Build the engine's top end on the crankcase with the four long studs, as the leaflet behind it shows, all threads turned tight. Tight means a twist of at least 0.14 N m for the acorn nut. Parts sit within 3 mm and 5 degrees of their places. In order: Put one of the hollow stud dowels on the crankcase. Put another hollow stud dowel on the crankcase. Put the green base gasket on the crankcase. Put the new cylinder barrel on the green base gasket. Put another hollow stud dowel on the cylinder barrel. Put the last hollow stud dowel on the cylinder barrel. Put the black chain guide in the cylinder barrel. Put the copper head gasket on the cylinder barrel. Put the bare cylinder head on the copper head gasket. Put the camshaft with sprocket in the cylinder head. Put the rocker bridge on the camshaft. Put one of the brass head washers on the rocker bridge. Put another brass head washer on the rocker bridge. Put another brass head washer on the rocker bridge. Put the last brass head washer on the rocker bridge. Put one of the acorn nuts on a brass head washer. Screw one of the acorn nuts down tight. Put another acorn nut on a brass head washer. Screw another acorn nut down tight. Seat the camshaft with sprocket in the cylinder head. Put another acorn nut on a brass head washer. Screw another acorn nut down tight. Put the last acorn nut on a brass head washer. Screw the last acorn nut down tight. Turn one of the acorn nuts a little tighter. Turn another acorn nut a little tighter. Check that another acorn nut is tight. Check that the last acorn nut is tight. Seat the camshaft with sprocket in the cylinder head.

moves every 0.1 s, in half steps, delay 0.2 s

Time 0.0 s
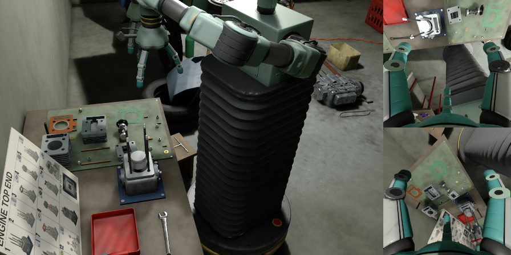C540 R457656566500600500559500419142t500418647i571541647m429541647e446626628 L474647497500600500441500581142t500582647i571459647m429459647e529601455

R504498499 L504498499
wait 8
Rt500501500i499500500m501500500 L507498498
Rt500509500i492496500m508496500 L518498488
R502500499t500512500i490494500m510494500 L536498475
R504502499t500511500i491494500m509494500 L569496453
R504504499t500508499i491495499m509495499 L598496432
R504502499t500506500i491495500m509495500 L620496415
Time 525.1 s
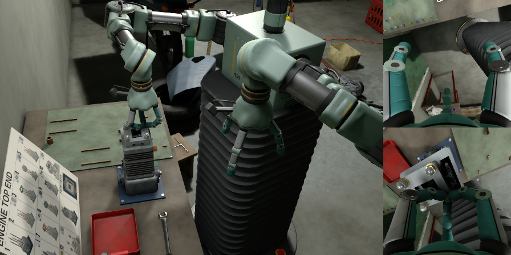C540 R467686476500600500568500573008t500489632i511506632m490506632e444624543 L536647410500600500449500586142t500582647i571459647m429459647e595610380

hold
hold
Rt500513490i481489484m518489484
R501494504t500501500i499500500m501500500
Rt500498500i501501500m499501500
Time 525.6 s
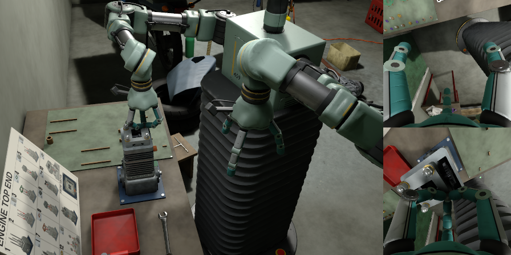C540 R467686476500600500573500569008t500489632i511506632m490506632e444624543 L536647410500600500449500586142t500582647i571459647m429459647e595610380

R500490502t500497500i502502500m498501500
R502478502500500500500t500496499i503502499m497502499
R502464498500494500500t500495499i504502499m495502499
R510458471500470500500t500496500i503502500m496502500
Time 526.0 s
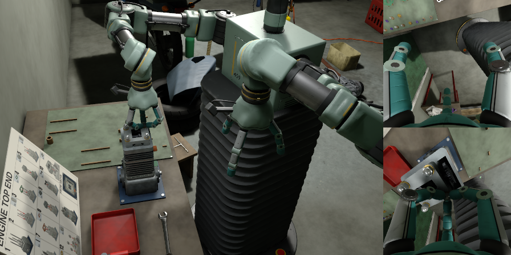C540 R467685476500600500573500568012t500486633i512507633m489507633e444624543 L536647410500600500448500586142t500582647i571459647m429459647e595610380

R515466442500444500500
R519494430500438500500
R516522438500448500500
R511536463500468500500
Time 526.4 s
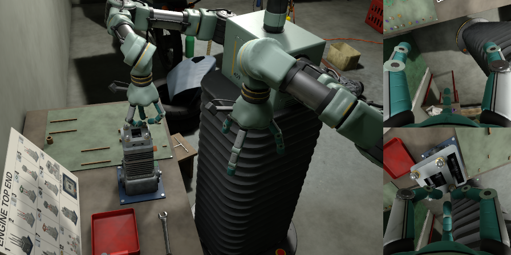C540 R468679472500600500561500579020t500482632i516509632m485509632e446619538 L536646410500600500449500586142t500582647i571459647m429459647e595610380

R504534489
R502520502
R501510506
hold
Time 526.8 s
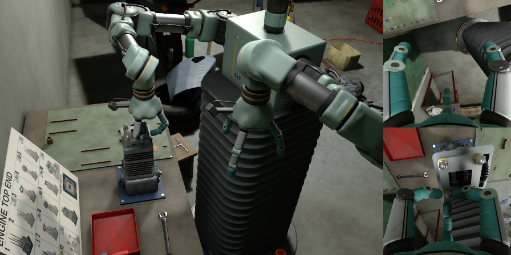C540 R471684463500600501540499592021t500482632i516509632m484510632e448621530 L536647410500600500448500586142t500582647i571459647m429459647e595610380

hold
hold
hold
hold
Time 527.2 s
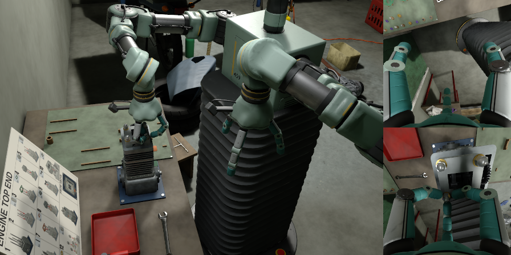C540 R471686463500600500540500592021t500482632i516509632m484510632e448622530 L536647410500600500449500586142t500582647i571459647m429459647e595610380

Rt500505500i497498500m503498500
Ri496498500m504497500
Rt500505500i496498500
Rt500504500i496497500m504497500
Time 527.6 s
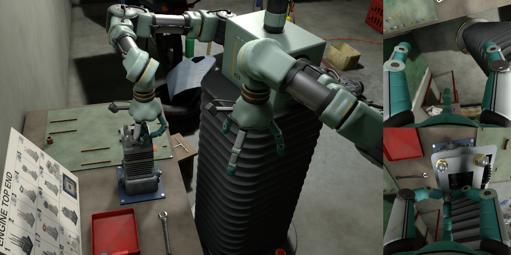C540 R471686463500600500540500592018t500484632i515509633m485509633e448622530 L536647410500600500448500586142t500582647i571459647m429459647e595610380

Rt500499500i496497500m504498500
Ri496497500m502499500
Rt500505497i493496495m507496495
Rt500517488i481490481m519489482
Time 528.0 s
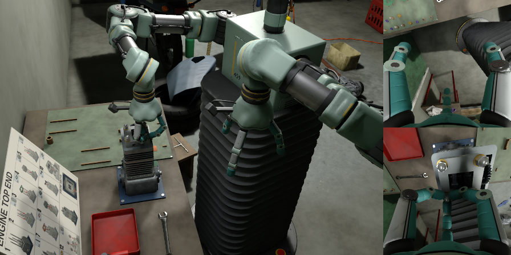C540 R471686463500600500540500592011t500486633i511506633m489506633e448622530 L536647410500600500449500586142t500582647i571459647m429459647e595610380

Rt500521484i477487475m524487475
Rt500519485
R502496502500502500500t500519485i477487476m523486476
R502496502500516500500i476486475m524485475
R502496502500530500500t500520484i476486474m524485474
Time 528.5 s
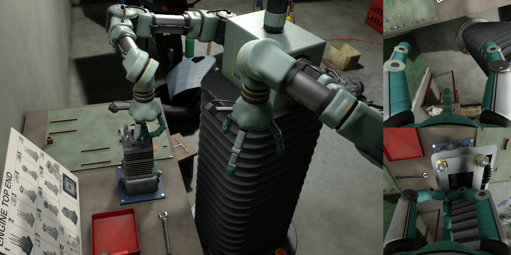C540 R470686463500600500540500592008t500488632i510506632m490506632e448622530 L536647410500600500449500586142t500582647i571459647m429459647e595610380

R501496504498540500500t500522481i474485469m526484469
R501496504498542500500t500524478i471484465m528483465
R501496504500536500500t500524477i471483463m529482463
R501496504500526500500
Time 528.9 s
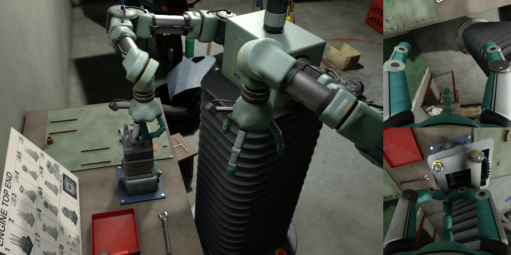C540 R471686463500600500553500585008t500488632i510506632m490506632e448623530 L536647410500600500449500586142t500582647i571459647m429459647e595610380

R501498504500490500500
hold
hold
hold
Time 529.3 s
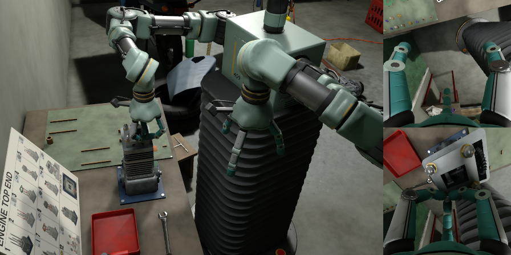C540 R471686463500600500564500577008t500488632i510506632m490506632e448623530 L536647410500600500448500586142t500582647i571459647m429459647e595610380

hold
R502496502500510500500
R502496502500518500500
R502496502500524502500
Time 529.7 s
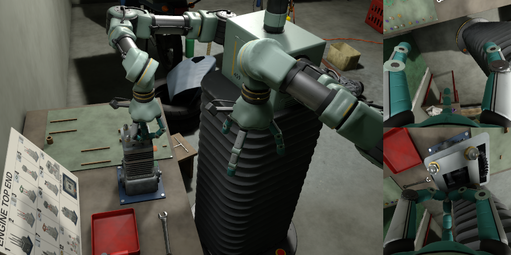C540 R470686463500600500560500580008t500488632i510506632m490506632e448623530 L536647410500600500449500586142t500582647i571459647m429459647e595610380

R502496502500522502500
R500496502500516500500
hold
hold
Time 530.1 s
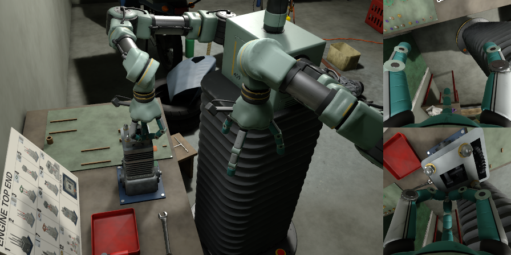C540 R471686463500600500569500572008t500488632i510506632m490507632e448623529 L536647410500600500449500586142t500582647i571459647m429459647e595610380

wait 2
Rt500519484i475486474m523484474
Rt500507495i490494493m510493493
R501494504t500499500i500500501m500500501
R502490502t500498500i502501500m498501500
R502480502t500496500i503502500m497502500
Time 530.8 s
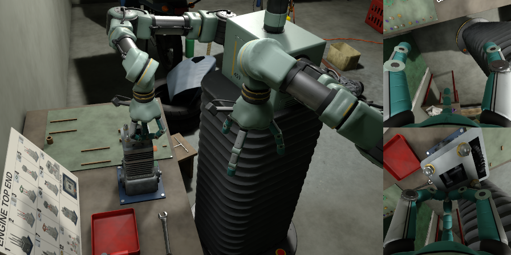C540 R471686463500600501570499571008t500488632i510506633m490507632e448624529 L536647410500600500448500586142t500582647i571459647m429459647e595610380

R497468506500498500500t500496499i503502499m497502499
R479456516500492500500t500496500i504503500m496502500
R455452532498486500500i503502500
R428468547498474500500m497500500
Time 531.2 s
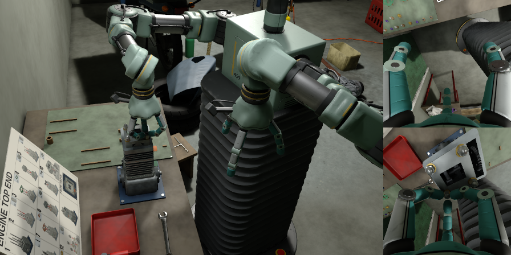C540 R470682463500600501570500571016t500483632i514507633m487509633e448622530 L536647410500600500449500586142t500582647i571459647m429459647e595610380

R414492555500468500500
R428522547500472500500
R454540530
R481542515
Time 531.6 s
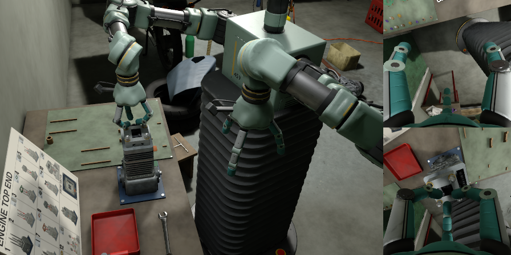C540 R457678471500600500558500581021t500482632i516509633m484509633e446617539 L536646410500600500449500586142t500582647i571459647m429459647e595610380

R495530505
R502518502
hold
R501502504
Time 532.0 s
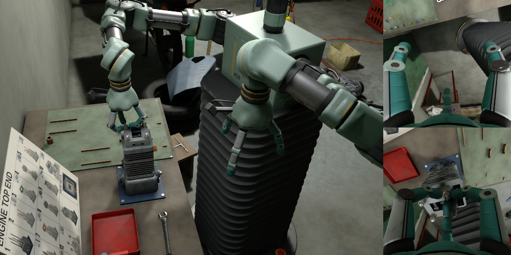C540 R453685473500600500555500584021t500482632i516509633m484509633e445621543 L536647410500600500448500586142t500582647i571459647m429459647e595610380

hold
hold
hold
Rt500504500i496498500m504498500
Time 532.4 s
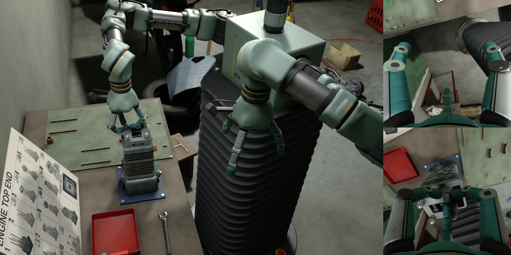C540 R453686473500600500555500584021t500482632i516509633m484509633e444622543 L536647410500600500449500586142t500582647i571459647m429459647e595610380

Rt500505500i495497500
R502498502500498500500t500505500m504498500
Rt500504500i495497500m505497500
Rt500504500i495497500
Rt500500499i499499499m501499499
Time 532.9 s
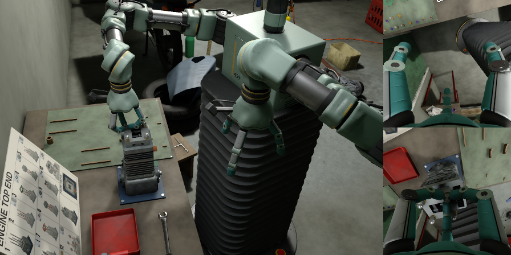C540 R453686473500600500554500584012t500486633i512507633m487507633e444622543 L536647410500600500449500586142t500582647i571459647m429459647e595610380

Rt500509492i486492487m514492488
Rt500519483i475486472m525486473
R500496502500504500500t500524478i470483462m530483463
R502496502500516502500m529483464
R502496502500530502500
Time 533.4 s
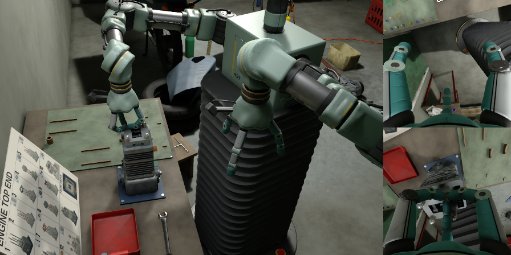C540 R453686473500600500554500584008t500488631i510506632m489506632e444622543 L536647410500600500449500586142t500582647i571459647m429459647e595610380

R501496504500540500500
R501496504500542500500
R501496504500536500500
R502498502500494500500
